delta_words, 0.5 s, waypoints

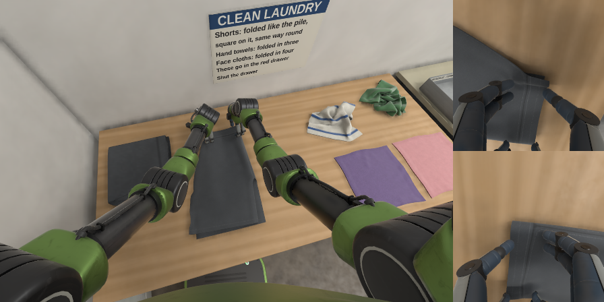R 43 857 616, 0 100 0, 47 0 -89, 45, tips 0 -32 145, 12 31 147, -12 31 147. L -93 857 579, 0 100 0, -29 0 96, 45, tips 0 32 145, 12 -31 147, -12 -31 147. Base. Head -5 60. Camera 1705, 0 87 50, 100 0 0

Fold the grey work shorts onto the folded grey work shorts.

R down 23 near 2 tipaway 0t500500500i500500500m500500500 L right 7 down 23 near 3 tipaway 0 open 1t500500500i500500500m500500500 B500500500 E501500
